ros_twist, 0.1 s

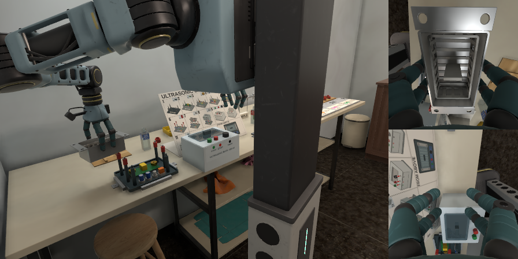R 285 -361 201, 0 0 -100, -98 20 0, 40, tips 18 -28 131, 19 29 131, -19 28 131, -19 -28 131. L 459 191 169, 0 0 -100, 100 0 0, 74, tips 19 45 131, 19 -45 131, -19 -45 131, -19 45 131. Base. Camera -298 525 453, 65 -69 -32, -74 -67 -7

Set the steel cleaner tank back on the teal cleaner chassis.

right_twist: {linear: {x: 0.000, y: -0.003, z: -0.001}, angular: {x: 0.00, y: 0.00, z: 0.00}}
right_gripper: {position: 0.040}
right_thumb: {thumb_x: 0.000, thumb_y: 0.000, thumb_z: 0.000}
right_index: {index_x: 0.000, index_y: 0.000, index_z: 0.000}
right_middle: {middle_x: 0.000, middle_y: 0.000, middle_z: 0.000}
right_ring: {ring_x: 0.000, ring_y: 0.000, ring_z: 0.000}
left_twist: {linear: {x: -0.049, y: -0.199, z: 0.005}, angular: {x: -0.03, y: 0.01, z: -0.29}}
left_gripper: {position: 0.059}
left_thumb: {thumb_x: 0.000, thumb_y: 0.000, thumb_z: 0.000}
left_index: {index_x: 0.000, index_y: 0.000, index_z: 0.000}
left_middle: {middle_x: 0.000, middle_y: 0.000, middle_z: 0.000}
left_ring: {ring_x: 0.000, ring_y: 0.000, ring_z: 0.000}
cmd_vel: {linear: {x: 0.000, y: 0.000}, angular: {z: 0.00}}
